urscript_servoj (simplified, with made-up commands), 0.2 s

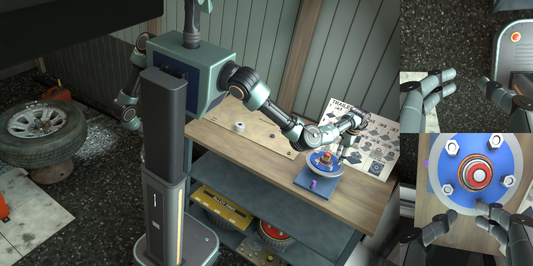R joints 19 51 68 48 -95 -34, 460 -603 1026, 0 1 -100, 96 29 0, 24, tips 0 -21 145, 12 20 146, -12 20 146. L joints -32 8 72 0 -41 89, 104 330 659, -2 12 -99, -8 -99 -12, 30, tips 0 24 145, 12 -23 147, -12 -23 147. Torso joints 886. Base. Camera -889 -731 2028, 64 45 -62, 61 -79 6
right: servoj([0.3330, 0.8978, 1.1818, 0.8421, -1.6524, -0.5920])
right: rq_move(206)
right: set_thumb([0.000, -0.021, 0.145])
right: set_index([0.012, 0.020, 0.146])
right: set_middle([-0.012, 0.020, 0.146])
left: servoj([-0.5633, 0.1451, 1.2641, 0.0033, -0.7215, 1.5619])
left: rq_move(195)
left: set_thumb([0.000, 0.024, 0.145])
left: set_index([0.012, -0.023, 0.147])
left: set_middle([-0.012, -0.023, 0.147])
set_torso([0.886])
set_base([0.000, 0.000, 0.0000])

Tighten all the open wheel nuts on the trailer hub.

right: servoj([0.3993, 0.8543, 1.1282, 0.7730, -1.6639, -0.9313])
right: set_thumb([0.000, -0.022, 0.145])
right: set_middle([-0.012, 0.021, 0.146])
left: set_thumb([0.000, 0.024, 0.146])
